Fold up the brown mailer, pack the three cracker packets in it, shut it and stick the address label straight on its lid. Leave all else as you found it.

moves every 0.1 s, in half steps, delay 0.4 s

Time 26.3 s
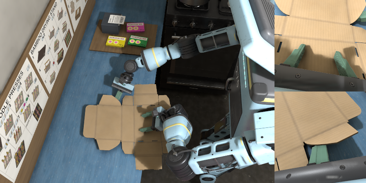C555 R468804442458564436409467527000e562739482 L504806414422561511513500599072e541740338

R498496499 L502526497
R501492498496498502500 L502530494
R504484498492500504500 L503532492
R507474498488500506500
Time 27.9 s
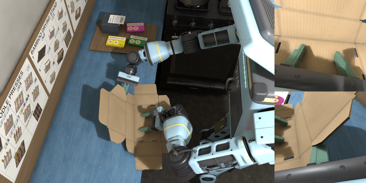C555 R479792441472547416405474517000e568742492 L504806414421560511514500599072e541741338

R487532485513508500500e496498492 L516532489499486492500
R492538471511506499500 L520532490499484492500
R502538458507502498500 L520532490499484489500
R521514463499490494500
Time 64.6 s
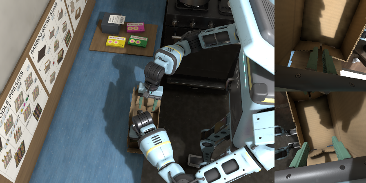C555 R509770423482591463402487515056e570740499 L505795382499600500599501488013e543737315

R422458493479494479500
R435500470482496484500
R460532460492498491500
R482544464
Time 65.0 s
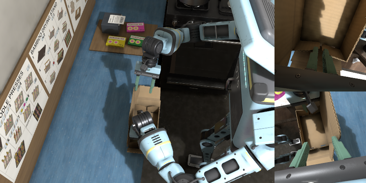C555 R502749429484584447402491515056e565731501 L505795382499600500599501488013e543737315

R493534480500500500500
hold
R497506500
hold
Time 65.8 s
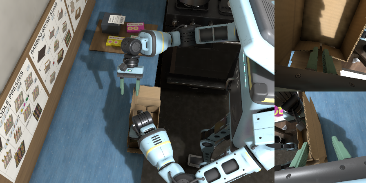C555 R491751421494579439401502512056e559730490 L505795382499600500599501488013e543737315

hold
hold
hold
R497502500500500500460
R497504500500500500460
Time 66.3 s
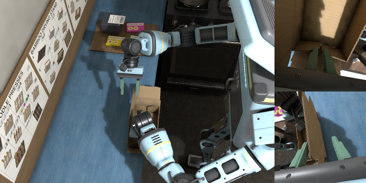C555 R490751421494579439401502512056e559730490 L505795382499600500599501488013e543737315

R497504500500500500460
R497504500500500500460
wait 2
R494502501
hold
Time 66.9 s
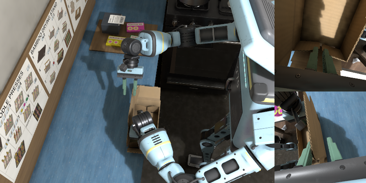C555 R490751421494579439401502512019e559730490 L505795382499600500599501488013e543737315

R486504502501500506500
R469506504501500516500
R455510506503500522500
R451514505504500528500
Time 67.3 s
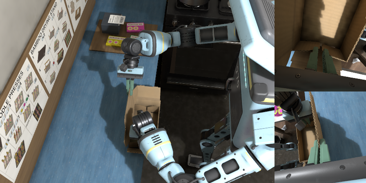C555 R490752421494579439401502512002e559730490 L505795382499600500599501488013e543737315

R451520508503502530500 L504526498
R454524508503504530500
R454528508503504530500
R457532507503502530500
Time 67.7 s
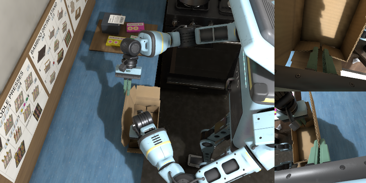C555 R485753422486578440401491511002e559730489 L505795382498600500599502488013e543737315

R460536507504502528500
R461540508504504528500
R466544509505504529500
R468548509505502529500
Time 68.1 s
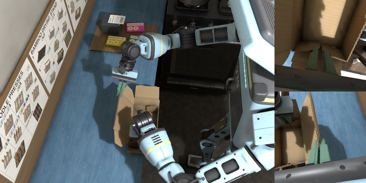C555 R476757423471575441405471511002e560733489 L505795383498600501599502488013e543737315

R471552508504502528500e520526503
R477554507504504528500
R480554507504504528500
R484556508504504528500
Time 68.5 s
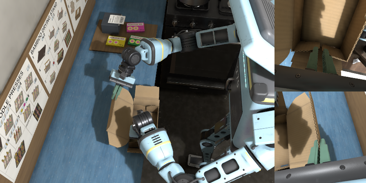C555 R470765423456569443412453510002e563738488 L505795383498600501599502488012e543737315

R488546506504504521500
R492526507
hold
R494506505502504501500
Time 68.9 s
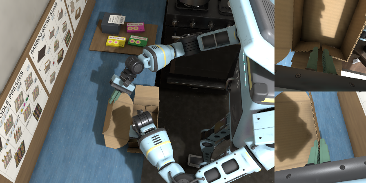C555 R466776424443560444424436509002e568745487 L504795383498600501599502488012e543737315

hold
hold
R494506505502504501540
R494506505502504501540
R496506502501502498533
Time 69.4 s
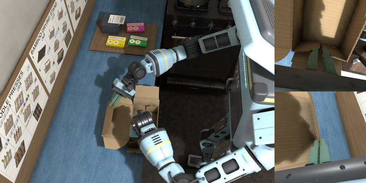C555 R465780424439556444428431508002e569746487 L504795383498600501599502488012e543737315

R500506500
hold
hold
R504496498499500494500
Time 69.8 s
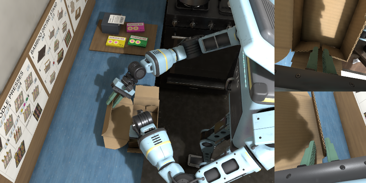C555 R464780425438556446429430509038e569746487 L504795383499600501599502488012e543737315

R514458501496498482500
R527416508496496469500
R537400518497496468500
R548408526496502469500
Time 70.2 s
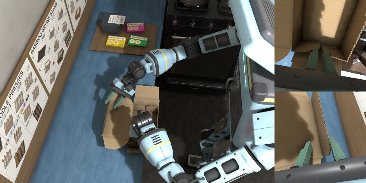C555 R465779425438557446428431509044e569746487 L504795383498600501599502488013e543737315

R555432537493518467500
R555456547488534463500
R556480553484546462500
R555496557482554461500
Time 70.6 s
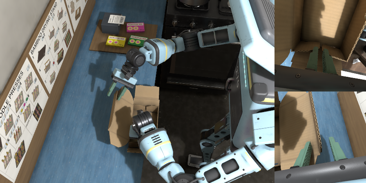C555 R473760428452567443415448510043e566738495 L504795383498600501599502488012e543737315

R555508560483556459500
R555514557482558461500
R552522554480560467500
R548530552478560473500
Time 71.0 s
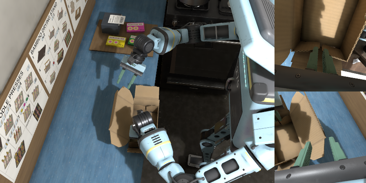C555 R487754441454575452415479548043e573739506 L504795383498600501599502488012e543737315

R546540552477562477500
R542548550477564485500
R541556549475566486500
R539562548475564486500
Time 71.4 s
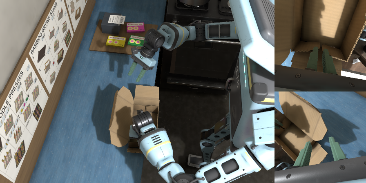C555 R497758452453578459438503578043e584744513 L504795383498600501599502488012e543737315

R532564544477562487500
R523572543476556489500
R508586536473536499500
R495600524476516509500
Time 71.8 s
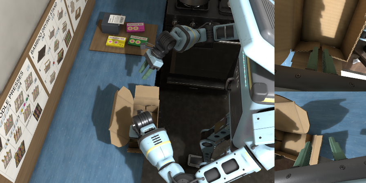C555 R506770463444577470483525595043e600752516 L504795383498600501599502488012e543737315

R483598489480506510500
R477580457484502508500
R480532444
R486488446497500500500
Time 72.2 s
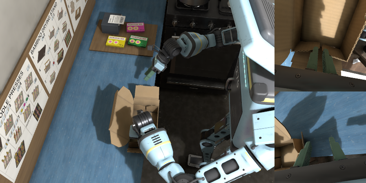C555 R509788470437573472510543590043e615760514 L504795383498600501599502488012e543737315

R487466447
R488468446
R487468445
R487472445
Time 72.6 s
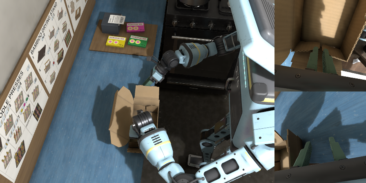C555 R505795461434568467509550586043e614765505 L504795383498600501599502488012e543737315

R487478442
R486486439
R485494438
R485506441497498500500
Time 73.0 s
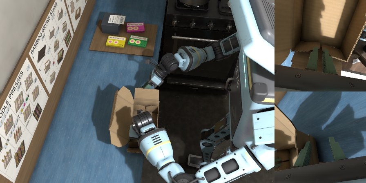C555 R503788449434568467509550586043e608767498 L504795383498600501599502488012e543737315

R490524454488498499500
R492536464486496495500
R493538472505496494500
R494534478528498496500
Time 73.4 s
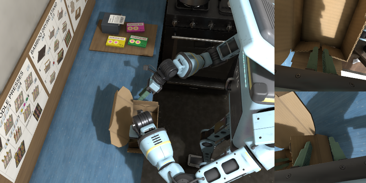C555 R500787436435568467509551586043e603769489 L504795382498600501599502488012e543737315

R494532485538500496500
R495540494542502494500e471494473
R495542496544502496500
R497538498544500498500
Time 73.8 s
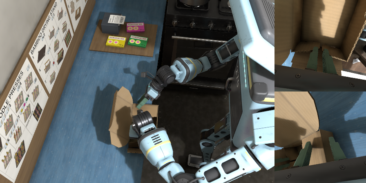C555 R499792430436570468508547588044e600769484 L504795383499600501599501488013e543737315

R496536499542500497500
R497532500538500496500
R499520502524500498500
hold
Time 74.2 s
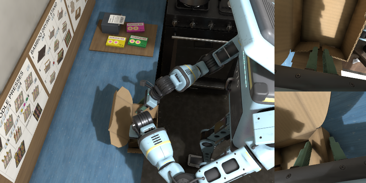C555 R498799429437578492510518598044e595768478 L504795383499600501599501488014e543736315

hold
hold
R496506515501498498460
R496506525501498498460
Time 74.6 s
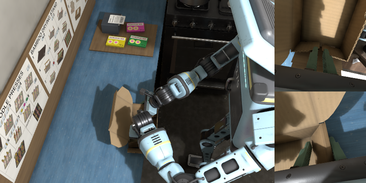C555 R498802428438578506510500599044e592768474 L504795383499600501599501488014e543737315

R496504522500498500462
hold
hold
hold
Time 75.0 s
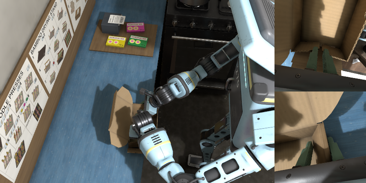C555 R498803431439579506509500600024e592767476 L504795383499600501599501488013e543737315

R498502499 L505476484501488511531
R499502502 L506432472505474524500
L506416472516456525500e518476433
L508434473528444516500
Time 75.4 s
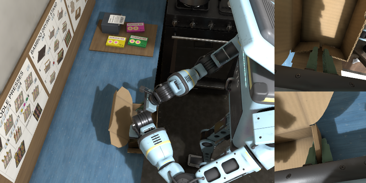C555 R498803433438579505509500600008e593767477 L504795383499600501599501488013e543736315

L506454472533438510500
L504464468534436508500
L502472464537436508500
L498480456538436506500
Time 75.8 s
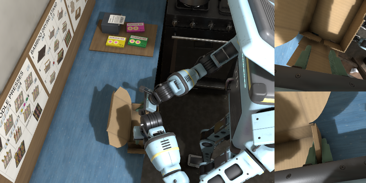C555 R498803433438578505508500600008e593768477 L506780377482598509597516519044e547733301

L494492445538436504500
L487504437540436500500
L484512432541438499500
L482518431541438499500
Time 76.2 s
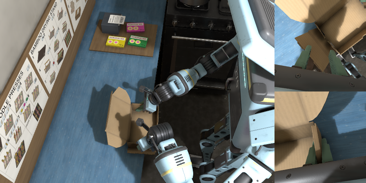C555 R498803433438578505508500600008e593768477 L506773369469592523575509565044e558733288

L481524433541438499500
L482534438540442500500
L477562447536460502500
L476588462532480507500
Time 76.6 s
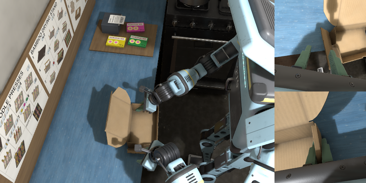C555 R498803433438579505508500600008e593768477 L503775355456584532536484592044e573731275

L479598501527492508500
L484590541519496505500
L492544557512500501500
L499492557
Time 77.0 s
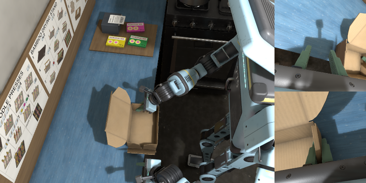C555 R498803433438579505509500600008e593768477 L498787343444573539508458591044e584732270

R502502501 L500466556
L500466556e482520524
L500470556e479520527
L499472557e479522531
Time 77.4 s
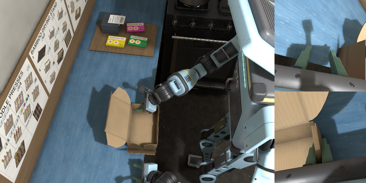C555 R498803433438579505508500600008e593768477 L495796353442568545508450586044e584743278

L499478560e479526537
L499484560e480530543
L500494563e482532547
L499504560e484530548
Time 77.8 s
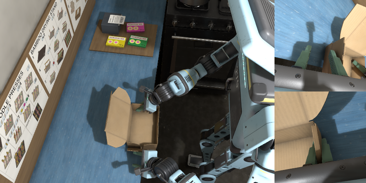C555 R498803433438579505509500600008e593768477 L496789365442568545508450586044e580747284

L501520548508500496500e492522534
L500534536515502494500
L501538528498504496500
L499534522476502499500
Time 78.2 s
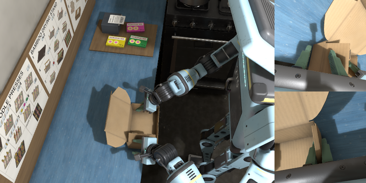C555 R498803433438579505509501600008e593768478 L495788379442568545508450586043e576754293

L498530516462500501500
L498534506458498503500
L499540502456498504500
L500542500456500504500
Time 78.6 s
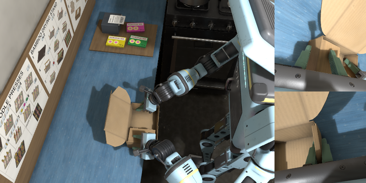C555 R498803433439579506509500600008e593767477 L495793385444571541508455589045e574757300

L497532500457500507500
L498526499460498507500
L500518500475498503500
L498506499490500500500
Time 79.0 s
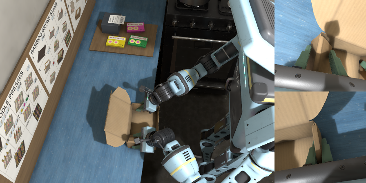C555 R498803433438579505509500600008e593768477 L495800386441578521509481598045e570760309

hold
hold
L500504487500500500460
L498506476500500500460
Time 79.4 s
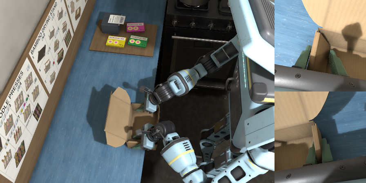C555 R498803433438579505509500600008e593768477 L495803386438578505509500600044e567761316

L499504479500500500460
L499500489500500500470
L500502497
L502502504500500500500
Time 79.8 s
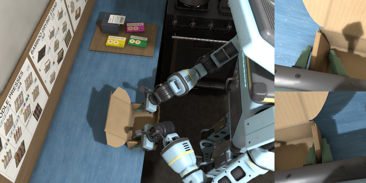C555 R498803433438579505508500600008e593768477 L495804384438579505509501600030e568761314

hold
hold
R500492500 L500492503e492494497
R500482500 L499480502
R497474500 L498472499
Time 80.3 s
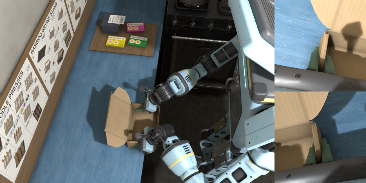C555 R498803433438579505508500600008e593768478 L494804382438578505509500600009e568761313

R498476499 L498476499
R500486500 L498486499
R500494500
hold
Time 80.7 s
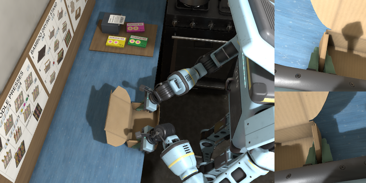C555 R498800433438579505509501600008e593767478 L494800382438578505509500600009e567759312

R499500502
hold
hold
R502500501 L503500500
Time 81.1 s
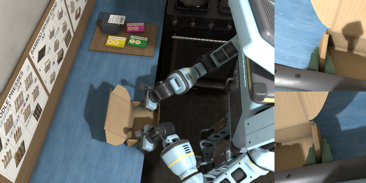C555 R498798433438579505509500600008e592767478 L494798382438578506509500600009e566759312

R504498501
R504498501500500500500
hold
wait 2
B503497500
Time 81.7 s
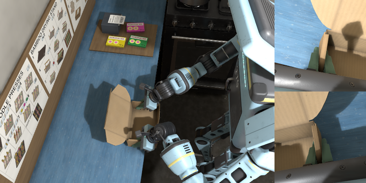C555 R498798433438579505509500600008e592767478 L494798382438578506509500600009e567759311

B508491500
B515483501
B521476502
B525471502
L499500502 B527469502
B526470502
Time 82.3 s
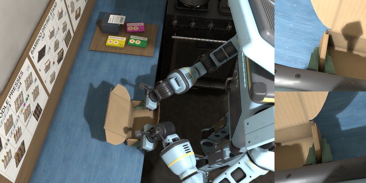C555 R496797436438578505509500600008e590767482 L492798385438578506509500600009e564759315

B523474502
B517480501
B511487501
hold
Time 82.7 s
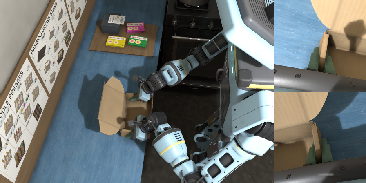C555 R488798449438579505508501600008e580767496 L484798398438578505508500600009e556759330

hold
R501498498 L501498498 B500500500
R499496512502502501500 L494496511500502500500
R494494528502504501500 L485496529500504500500
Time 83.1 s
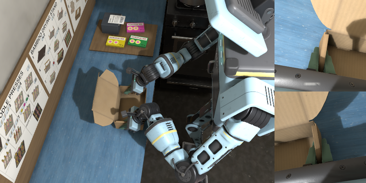C555 R482798458438579504508501600008e575767503 L478798407438579505508500600009e551759337

R495496539500506500500 L484498541500506500500
R500498540500508500500 L486500542500508500500
R500502540500508500500 L487502540500508500500
R499506537500506500500 L486506537500506500500
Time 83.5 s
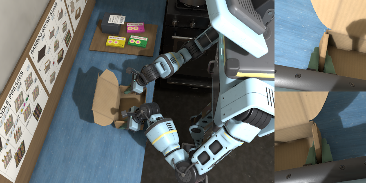C555 R482797459438578505509500600008e576767504 L478798408438578506509500600009e550759339

R498514529500504500500 L490514530500504500500
R499518517 L494518518499504502500
R502520507502502501500 L498522506
R502520501 L499522502
